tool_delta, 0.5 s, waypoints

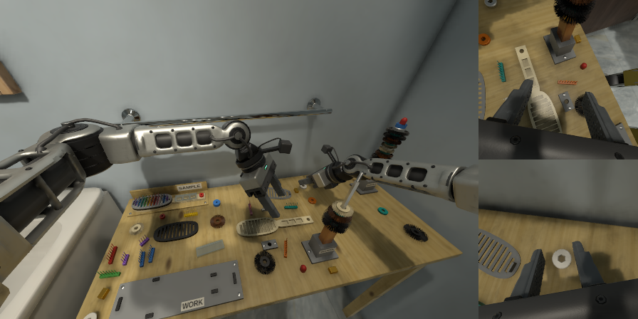R 265 445 489, -36 74 56, 84 0 54, 38. L 99 338 288, 53 82 -22, -39 0 -92, 65. Base. Camera 1247, 0 58 82, 100 0 0

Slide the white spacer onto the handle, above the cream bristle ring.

R486500522500500500487 L511423527524499466500 B500500500
